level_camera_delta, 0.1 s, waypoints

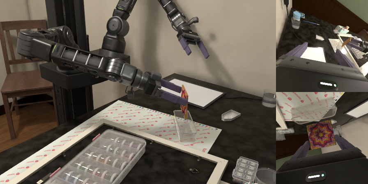R 161 418 903, 92 38 2, -2 0 100, 99. L 295 365 1271, 28 50 -82, -84 -28 -46, 110. Camera 567, 0 41 91, 100 0 0

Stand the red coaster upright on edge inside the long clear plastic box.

R504512493500501500490 L500500500500500500500
